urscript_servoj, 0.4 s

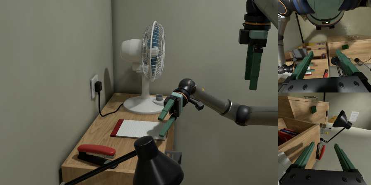R joints 53 49 -28 93 -68 67 -137, 531 -165 97, 33 88 -34, 3 35 94, 69. L joints 155 -2 -99 56 -27 115 -113, 284 -26 318, 0 0 -100, 0 100 0, 80. Torso joints 367. Camera 437 843 577, 16 -93 -34, -99 -17 0
servoj([0.9228, 0.8553, -0.4847, 1.6204, -1.1948, 1.1767, -2.3979]) # right
rq_move(35) # right
servoj([2.7019, -0.0351, -1.7339, 0.9712, -0.4783, 2.0100, -1.9667]) # left
rq_move(0) # left
set_torso([0.367])

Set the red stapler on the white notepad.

servoj([1.3227, 0.5897, -0.8222, 1.3564, -1.6516, 1.2510, -2.2298]) # right
servoj([2.7016, -0.0340, -1.7336, 0.9722, -0.4775, 2.0097, -1.9662]) # left
